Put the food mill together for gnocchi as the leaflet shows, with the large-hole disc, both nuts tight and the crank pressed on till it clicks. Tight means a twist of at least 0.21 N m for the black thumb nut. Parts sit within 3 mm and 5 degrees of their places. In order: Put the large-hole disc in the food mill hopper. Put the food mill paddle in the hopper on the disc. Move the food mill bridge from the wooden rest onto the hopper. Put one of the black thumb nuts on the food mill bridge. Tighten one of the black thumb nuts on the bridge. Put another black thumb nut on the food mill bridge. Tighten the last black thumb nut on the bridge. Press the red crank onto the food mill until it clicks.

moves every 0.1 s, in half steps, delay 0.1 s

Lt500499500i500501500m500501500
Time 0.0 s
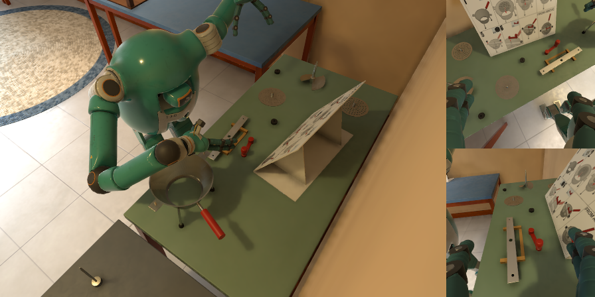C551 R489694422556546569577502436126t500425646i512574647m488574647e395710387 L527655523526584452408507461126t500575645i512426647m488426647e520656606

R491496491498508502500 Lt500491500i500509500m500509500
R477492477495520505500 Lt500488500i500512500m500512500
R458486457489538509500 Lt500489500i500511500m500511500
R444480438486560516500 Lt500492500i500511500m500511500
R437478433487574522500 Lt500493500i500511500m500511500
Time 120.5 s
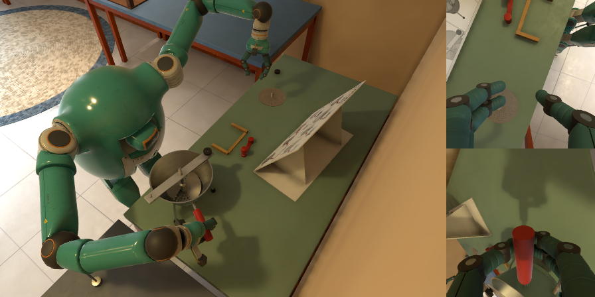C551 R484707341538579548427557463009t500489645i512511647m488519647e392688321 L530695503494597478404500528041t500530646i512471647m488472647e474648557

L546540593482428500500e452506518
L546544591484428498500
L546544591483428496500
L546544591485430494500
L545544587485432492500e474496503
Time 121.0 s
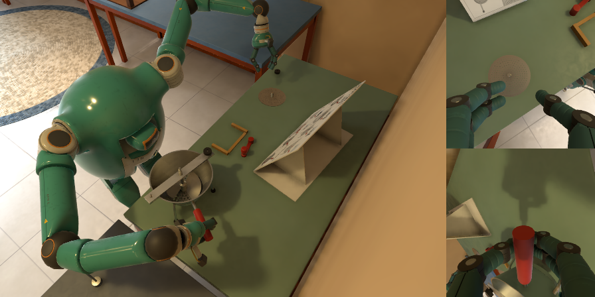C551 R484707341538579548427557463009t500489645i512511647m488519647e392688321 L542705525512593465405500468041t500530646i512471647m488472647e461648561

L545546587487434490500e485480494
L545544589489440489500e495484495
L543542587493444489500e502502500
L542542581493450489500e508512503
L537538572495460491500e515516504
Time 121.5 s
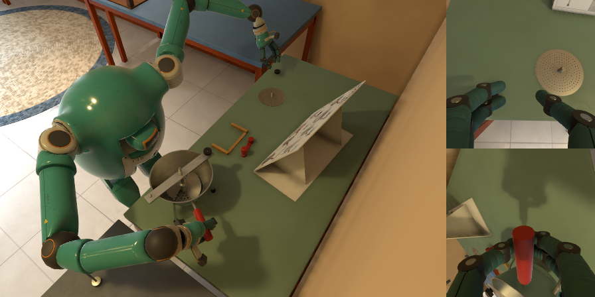C551 R484707341538579548427557463009t500489645i512511647m488519647e392688321 L555718552541586471443500418041t500530646i512471647m488472647e459647561

L529528553497472494500
L518518534500484496500
L510508515500492498500
L502502504
hold
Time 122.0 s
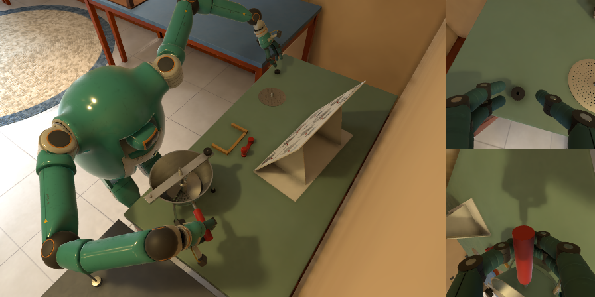C551 R484707341538579548427557463009t500489645i512511647m488519647e392688321 L561723562550584477459500409041t500530646i512471647m488472647e462650562

hold
L502506500505500507500
L506512497510500519500
L509518495514500533500
L511524495519500542500
L514528496522500548500
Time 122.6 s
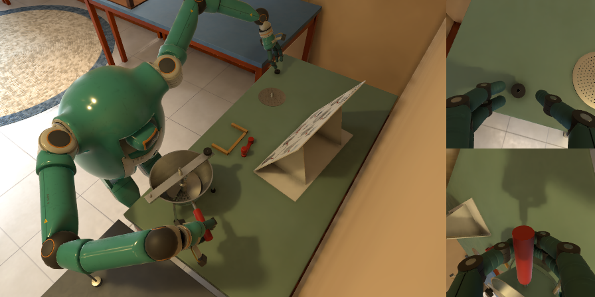C551 R484707341538579548427557463009t500489645i512511647m488519647e392688321 L562726562535593485459500409041t500530646i512471647m488472647e470648559

L514532496522500550500
L512534497517500538500
L508534497513500527500
L502530500
L500524500502500504500t500495500i500504500m500504500
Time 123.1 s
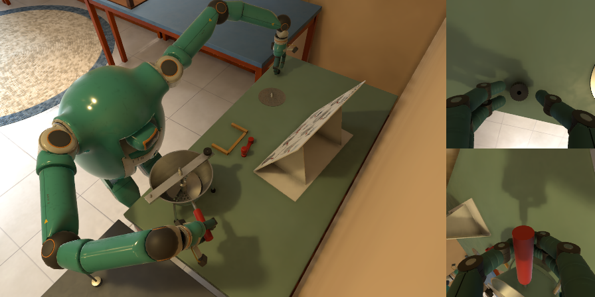C551 R484707341538579548427557463009t500489645i512511647m488519647e392688321 L564734562502600499459500409041t500530646i512471647m488472647e492652548

L500514502i500505500m500505500
Lt500495500i500505500m500505500
L500500500t500495500i500505500m500505500
Lt500495500i500505500m500505500
Lt500495500i500505500m500505500
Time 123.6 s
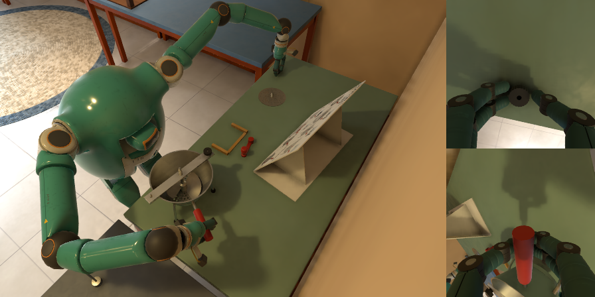C551 R484707341538579548427557463009t500489645i512511647m488519647e392688321 L564737562501600500459501409028t500523646i512477647m488478647e494654547

Lt500495500i500505500m500505500
Lt500495500i500505500m500505500
Lt500500499i500505500m500500499
Lt500495498i500503499m500504499
Lt500488495i500507497m500509497
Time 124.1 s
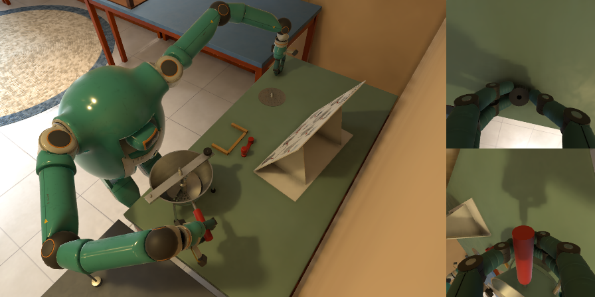C551 R484707341538579548427557463009t500489645i512511647m488519647e392688321 L564737562501600500459501409021t500520646i512483647m488481647e494654547

Lt500484494i500509496m500511496
Lm500511496
hold
Lt500487495
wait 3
Le497506504
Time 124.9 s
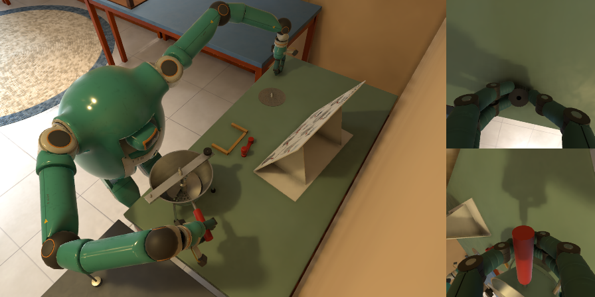C551 R484707341538579548427557463009t500489645i512511647m488519647e392688321 L564737562501600500459501409018t500518645i512483646m488481646e494654547

hold
L500500500e495508507
Le495510509
hold
L498502502e497510506
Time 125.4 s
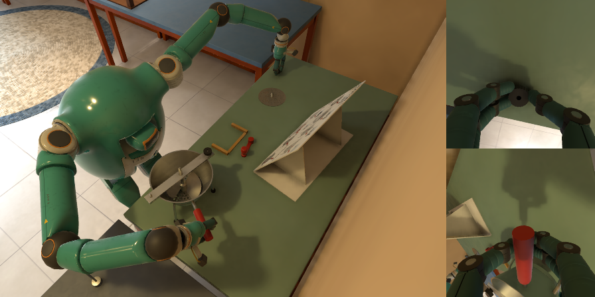C551 R484707341538579548427557463009t500489645i512511647m488518647e392688321 L564737562501600500459501409018t500518645i512483646m488481646e493656549

Le495512507
hold
Le497510506
R500496500 L496490497500498500500t500486495i500509497m500512496
L490474487t500487495
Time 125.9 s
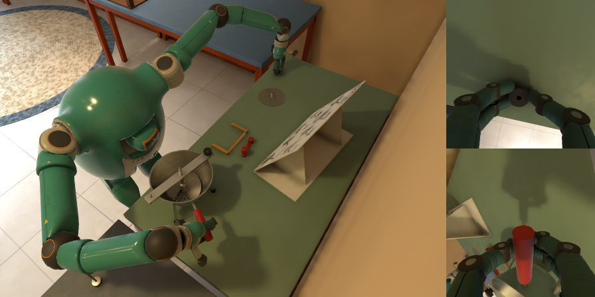C551 R484707341538579548427557463009t500489645i512511647m488518647e393689321 L564737562501600501459501409018t500518645i512484646m488482646e492658550

L478458468500494502500
L465444448500486502500m500511496e453496528
L455438433500480500500e447496531
L450438426500478500500t500485494i500510496m500513495e451494524
Rt500502499 L448438422500476502500t500483493i500512496m500514495e462492517
